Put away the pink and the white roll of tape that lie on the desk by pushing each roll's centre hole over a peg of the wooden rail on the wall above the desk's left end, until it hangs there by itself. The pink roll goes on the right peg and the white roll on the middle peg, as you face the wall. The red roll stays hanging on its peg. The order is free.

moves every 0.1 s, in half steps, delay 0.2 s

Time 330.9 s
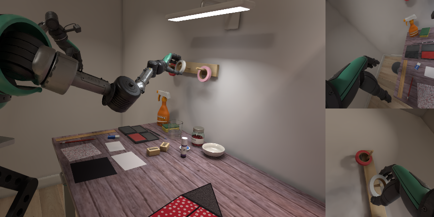C516 R524524544584527547478438576069t515506624i520589625m504591625r487586622l473586610e468538422 L397526502500600500479500402096t515512623i521394624m504394625r487393622l472396602e323529471

R530512517503500499500
R526506514t501522498
R517508514
R507508507
R501504503498500499500
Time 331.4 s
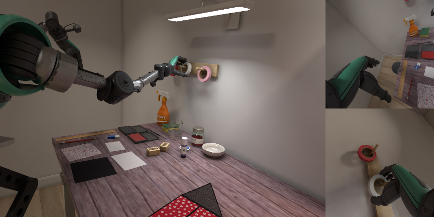C516 R531528549584527547478438575069t516506624i520589625m504591625r487586622l473586610e461534432 L397526502500600500479500402096t515512623i521394624m504394625r487393622l472396602e323529471

hold
R501498498500500500500
R499500497
hold
hold
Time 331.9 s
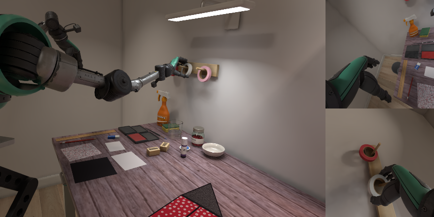C516 R531528549584527547478438575069t516506624i520589625m504591625r487586622l473586610e460534432 L397526502500600500479500402096t515512623i521394624m504394625r487393622l472396602e323529471

Rt499516499i499492500m500495499r501497500l499503499
R500500500t500506500i500497500m500498500r500499500l500501500
Rt500499500i500501500m500501500r500501500
Rt500499500i500501500m500501500r500502500l500501500
Rt500499500i500502500m500502500r500502500l500502499
Rt500499500i500502500m500503500r500503500l500503499
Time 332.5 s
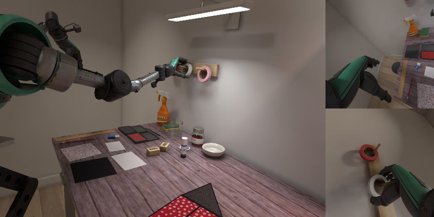C516 R531528549584527547478438575073t516503624i521591625m504592625r487587622l473587610e460534432 L397526502500600500479500402096t515512623i521394624m504394625r487393622l472396602e323529471

Rt500494500i500506500m500506500r500507500l500507498
Rt499488499i500508500m500510500r500514500l499513495
Rt499486498i500512499m500511500r500516500l500510496
Rt499491499l500509496
Rl499507496
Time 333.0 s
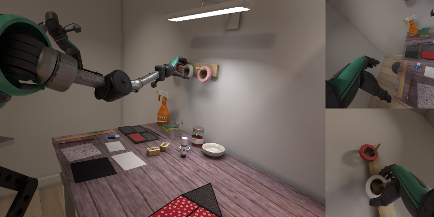C516 R531528549584527547478438575091t516494624i521599625m504601625r487598622l473596607e460534432 L397526502500600500479500402096t515512623i521394624m504394625r487393622l472396602e323529471

Rl499505497
hold
hold
hold
R484492488
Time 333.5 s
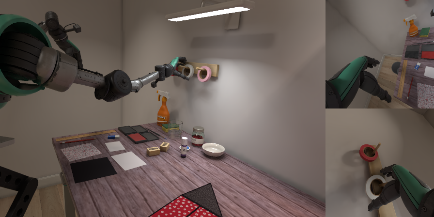C516 R531528549584527547478438575096t515488623i521606624m504606625r487606622l473601604e460534432 L397526502500600500479500402096t515512623i521394624m504394625r487393622l472396602e323529471

R467490477
R449494468
R438490460
R428488456
R428486456
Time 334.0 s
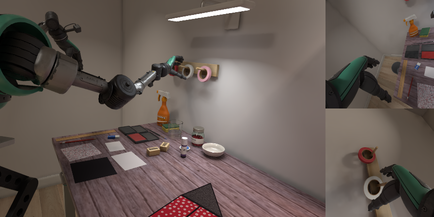C516 R522526543584527547478438575096t515488623i521606624m504606625r487606622l473601604e468541420 L397526502500600500479500402096t515512623i521394624m504394625r487393622l472396602e323529471

R436488459
R447488464500500500500
R467490477e512498477
R488494490
hold
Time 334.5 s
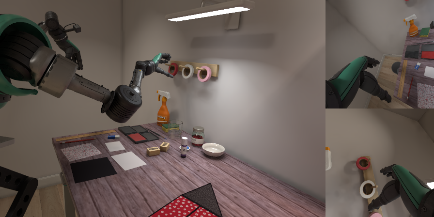C516 R506523533584527547477438575096t515488623i521606624m504606625r487606622l473601604e473545409 L397526502500600500479500402096t515512623i521394624m504394625r487393622l472396602e323529471

hold
hold
hold
R500496500
hold
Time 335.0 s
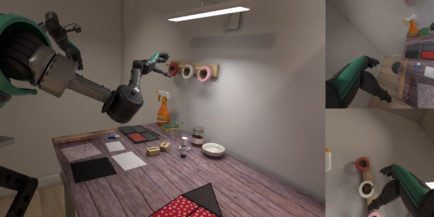C516 R506523533584527547478438575096t515488623i521606624m504606625r487606622l473601604e473544409 L397526502500600500479500402096t515512623i521394624m504394625r487393622l472396602e323529471

R500496500
R500498500
hold
hold
hold
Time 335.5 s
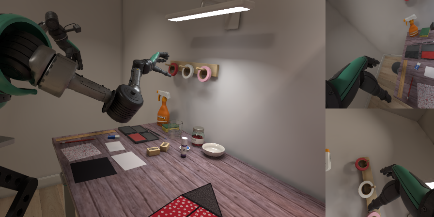C516 R506523533584527547478438575096t515488623i521606624m504606625r487606622l473601604e473544409 L397526502500600500479500402096t515512623i521394624m504394625r487393622l472396602e323529471

hold
hold
hold
hold
hold
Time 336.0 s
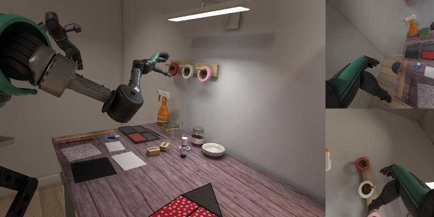C516 R506523533584527547478438575096t515488623i521606624m504606625r487606622l473601604e473544409 L397526502500600500479500402096t515512623i521394624m504394625r487393622l472396602e323529471

done
